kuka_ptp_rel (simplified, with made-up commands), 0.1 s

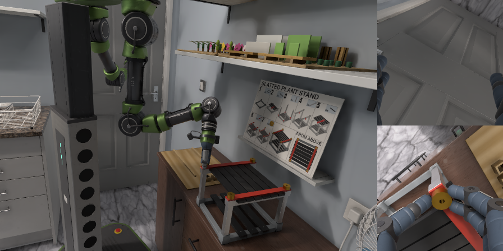R joints 48 -10 123 -38 -110 -102, 243 -479 1010, 6 5 -100, 77 63 8, 20, tips 0 -19 145, 12 18 146, -12 19 146. L joints 41 37 76 -30 -114 -46, 532 685 1110, 33 34 -88, -94 6 -33, 126, tips 0 75 145, 12 -74 147, -12 -74 147. Torso joints 771. Base. Camera -440 -1066 1471, 66 68 -32, 73 -67 8

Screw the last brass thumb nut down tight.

R: PTP_REL {A1 0.01, A2 -0.27, A3 0.19, A4 0.22, A5 1.26, A6 -1.62}
R: GRIP(32.1)
R: SET_thumb({thumb_x 0.0, thumb_y -1.4, thumb_z 0.1})
